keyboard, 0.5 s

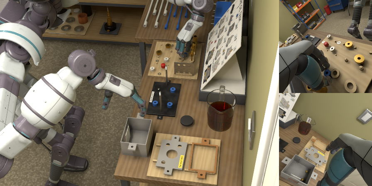R -141 1120 1082, 0 100 0, 98 0 -20, 119, tips 21 -14 152, 30 130 154, 6 130 155. L 130 1349 1673, -1 100 0, 61 0 79, 25, tips 22 -35 153, 34 -81 155, 9 -81 155. Base. Camera 2238, -5 70 72, 100 7 0

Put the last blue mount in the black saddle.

L> f8 x6 thumb -1 -1 0 index 0 3 0 middle 0 2 0
